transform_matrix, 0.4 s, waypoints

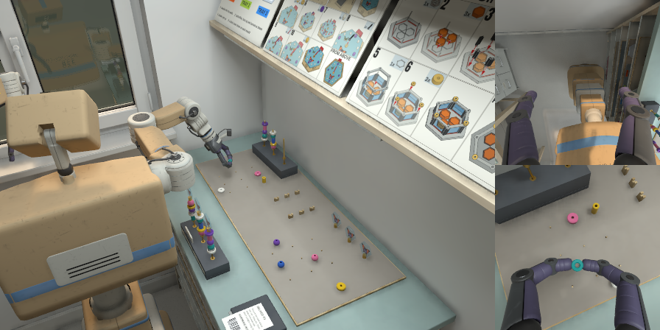R 357 -569 79, -21 -46 -86, -91 42 0, 10, tips 0 -14 129, 0 13 130. L 397 98 320, 0 0 -100, 0 -100 0, 126, tips 0 75 146, 0 -74 147. Base. Camera -953 -87 1001, 77 -32 -56, -42 -91 -5
right matrix: -0.362 -0.907 -0.215 0.357 -0.780 0.421 -0.462 -0.569 0.510 0.000 -0.860 0.079; gripper: 0.010; thumb: 0.000 -0.014 0.129; index: 0.000 0.013 0.130
left matrix: 1.000 0.000 -0.002 0.397 0.000 -1.000 0.003 0.098 -0.002 -0.003 -1.000 0.320; gripper: 0.126; thumb: 0.000 0.075 0.146; index: 0.000 -0.074 0.147
base: 0.000 0.000 0.000

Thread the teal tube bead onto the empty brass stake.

right matrix: -0.125 -0.989 -0.075 0.319 -0.849 0.146 -0.508 -0.638 0.514 0.000 -0.858 0.130; gripper: 0.000; thumb: 0.000 -0.010 0.127; index: 0.000 0.006 0.126
left matrix: 1.000 -0.001 -0.003 0.397 -0.001 -1.000 0.003 0.097 -0.003 -0.003 -1.000 0.320
